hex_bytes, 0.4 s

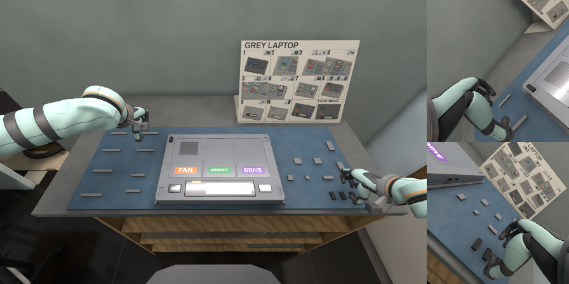R 380 487 224, -1 100 0, -1 0 100, 21, tips 13 16 91, 14 62 91, 5 37 62. L -216 416 390, 0 100 2, -3 2 -100, 31, tips 13 -9 92, 13 -70 92, 5 -36 62. Base. Head 0 43. Camera 526, 0 77 64, 100 0 0

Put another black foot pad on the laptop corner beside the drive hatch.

7DE7D689B800800800BE88008008008008008008008008006EE8AB7C87E58038029B4800800800800800800800800800800800800800800
